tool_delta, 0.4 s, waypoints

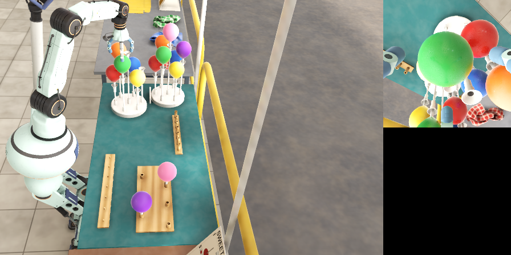R -295 1010 1761, 0 100 1, -22 -1 98, 110, tips 0 -63 146, 54 32 147, -54 31 147. Base. Camera 1435, 5 65 76, 100 -8 0

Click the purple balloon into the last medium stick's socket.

R497365528500500500501t500500500i500500500m500500500 B500500500
